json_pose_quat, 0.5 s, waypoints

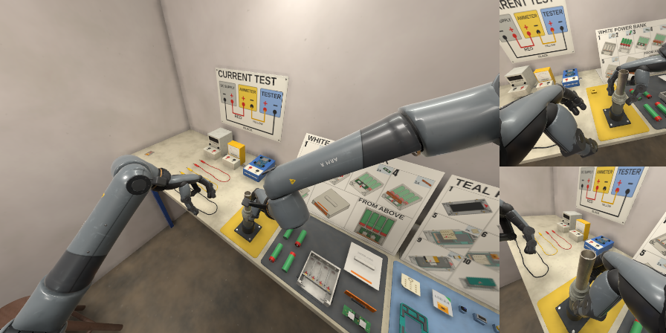R 486 25 110, 4 45 -89, 100 -8 1, 39, tips 13 19 123, 26 74 125, 6 76 125, -14 43 56. L 484 175 149, -20 -42 -89, -91 41 2, 60, tips 17 -8 124, 27 -85 125, 6 -85 125, -13 -40 66. Base. Head 3 38. Camera 137 5 573, 79 4 -61, 5 -100 0
{"right": {"position": [0.486, 0.025, 0.110], "rotation": [0.158, -0.712, -0.661, -0.174], "gripper": 0.039, "thumb": [0.013, 0.019, 0.123], "index": [0.026, 0.074, 0.125], "middle": [0.006, 0.076, 0.125], "ring": [-0.014, 0.043, 0.056]}, "left": {"position": [0.484, 0.175, 0.149], "rotation": [0.205, 0.531, -0.813, 0.123], "gripper": 0.060, "thumb": [0.017, -0.008, 0.124], "index": [0.027, -0.085, 0.125], "middle": [0.006, -0.085, 0.125], "ring": [-0.013, -0.040, 0.066]}, "base": [0.000, 0.000, 0.000], "head": [0.055, 0.662]}

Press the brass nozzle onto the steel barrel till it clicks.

{"right": {"position": [0.486, 0.027, 0.110], "rotation": [0.158, -0.713, -0.661, -0.174], "gripper": 0.051, "thumb": [0.016, 0.012, 0.123], "index": [0.026, 0.081, 0.124], "middle": [0.006, 0.080, 0.124], "ring": [-0.013, 0.041, 0.065]}, "left": {"position": [0.483, 0.176, 0.149], "ring": [-0.013, -0.040, 0.067]}, "base": [0.000, 0.000, 0.001]}
